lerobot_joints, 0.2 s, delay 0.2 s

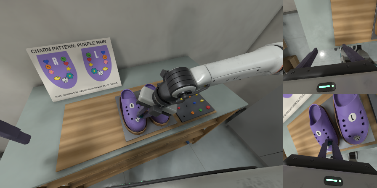R joints 100 38 -108 129 -106 57 115, 380 -40 918, 22 33 -92, -29 -88 -39, 19. L joints 107 94 -85 135 -75 106 -124, 271 368 1022, 0 0 -100, 22 -98 0, 110. Torso joints 367. Base. Head -7 49. Camera 147 -9 1333, 65 -8 -76, -12 -99 0
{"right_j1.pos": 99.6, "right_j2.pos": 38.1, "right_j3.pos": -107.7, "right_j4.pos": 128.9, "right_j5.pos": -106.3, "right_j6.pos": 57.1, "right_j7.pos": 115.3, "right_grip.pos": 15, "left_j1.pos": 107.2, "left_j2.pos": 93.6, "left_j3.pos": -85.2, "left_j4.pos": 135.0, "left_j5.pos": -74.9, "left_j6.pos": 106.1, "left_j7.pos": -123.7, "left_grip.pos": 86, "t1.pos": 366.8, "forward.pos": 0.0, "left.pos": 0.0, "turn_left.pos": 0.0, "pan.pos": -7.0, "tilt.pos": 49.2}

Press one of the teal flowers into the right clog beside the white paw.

{"right_j1.pos": 99.3, "right_j2.pos": 38.1, "right_j3.pos": -107.8, "right_j4.pos": 128.7, "right_j5.pos": -106.5, "right_j6.pos": 56.9, "right_j7.pos": 115.2, "right_grip.pos": 27, "left_j1.pos": 107.1, "left_j2.pos": 93.6, "left_j3.pos": -85.3, "left_j4.pos": 135.0, "left_j5.pos": -75.0, "left_j6.pos": 106.0, "left_j7.pos": -123.7, "left_grip.pos": 86, "t1.pos": 366.6, "forward.pos": 0.0, "left.pos": 0.0, "turn_left.pos": 0.0, "pan.pos": -7.0, "tilt.pos": 49.2}
